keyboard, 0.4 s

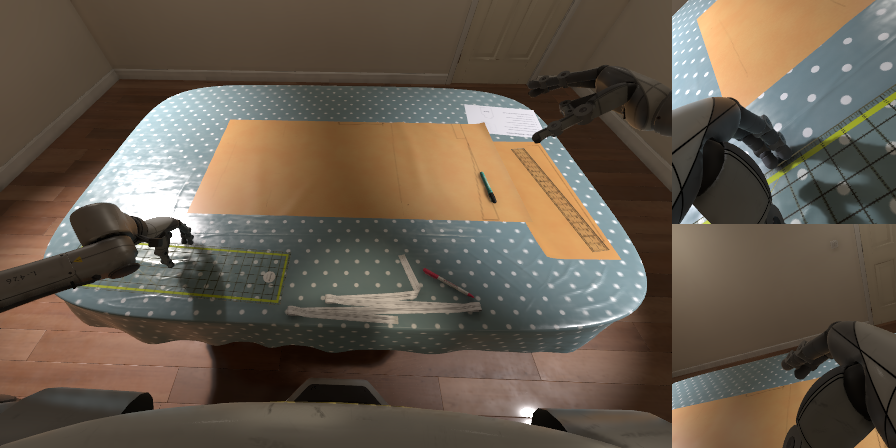R 354 259 441, -76 57 32, 30 -13 95, 104, tips 9 -10 133, 26 112 135, 7 113 135, -11 43 71. L -430 641 380, -2 99 -16, -9 -16 -98, 65, tips 12 -11 134, 26 -92 135, 7 -92 135, -11 -43 72. Camera 663, 0 80 59, 100 0 0

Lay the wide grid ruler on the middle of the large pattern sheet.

L> a5 s57 x2 middle 0 1 0
